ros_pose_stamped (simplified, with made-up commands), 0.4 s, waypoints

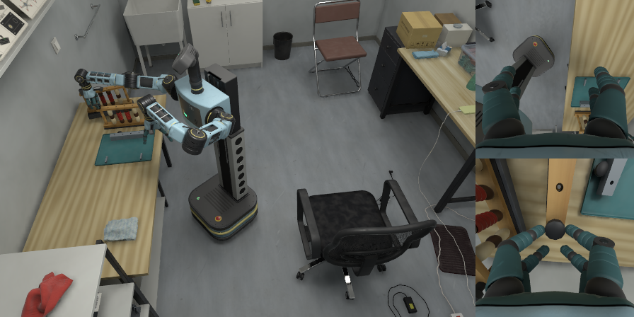R 424 -689 968, 0 0 -100, 50 87 0, 29, tips 18 -22 131, 19 23 131, -19 17 131, -19 -17 131. L 349 37 1126, 0 0 -100, 81 -59 0, 112, tips 19 66 131, 19 -66 131, -19 -66 131, -19 66 131. Base. Camera 784 1250 2262, -41 -54 -74, -76 65 -5
right_pose: {position: {x: 0.4238, y: -0.6893, z: 0.9682}, orientation: {x: 0.258, y: 0.966, z: -0.001, w: 0.001}}
right_gripper: {position: 0.0285}
right_thumb: {thumb_x: 0.0184, thumb_y: -0.0217, thumb_z: 0.1314}
right_index: {index_x: 0.0186, index_y: 0.0230, index_z: 0.1314}
right_middle: {middle_x: -0.0186, middle_y: 0.0170, middle_z: 0.1309}
right_ring: {ring_x: -0.0186, ring_y: -0.0169, ring_z: 0.1310}
left_pose: {position: {x: 0.3487, y: 0.0367, z: 1.1261}, orientation: {x: 0.891, y: 0.454, z: -0.001, w: 0.001}}
left_gripper: {position: 0.1117}
left_thumb: {thumb_x: 0.0185, thumb_y: 0.0661, thumb_z: 0.1310}
left_index: {index_x: 0.0186, index_y: -0.0661, index_z: 0.1310}
left_middle: {middle_x: -0.0186, middle_y: -0.0661, middle_z: 0.1310}
left_ring: {ring_x: -0.0186, ring_y: 0.0661, ring_z: 0.1310}
base: {forward: 0.0000, left: 0.0000, turn_left: 0.000}

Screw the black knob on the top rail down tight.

right_pose: {position: {x: 0.4215, y: -0.6926, z: 0.9676}, orientation: {x: 0.353, y: 0.936, z: 0.000, w: -0.001}}
right_thumb: {thumb_x: 0.0184, thumb_y: -0.0220, thumb_z: 0.1314}
right_index: {index_x: 0.0186, index_y: 0.0234, index_z: 0.1311}
right_middle: {middle_x: -0.0186, middle_y: 0.0093, middle_z: 0.1309}
right_ring: {ring_x: -0.0186, ring_y: -0.0076, ring_z: 0.1310}
left_pose: {position: {x: 0.3486, y: 0.0365, z: 1.1262}, orientation: {x: 0.891, y: 0.454, z: -0.001, w: 0.000}}
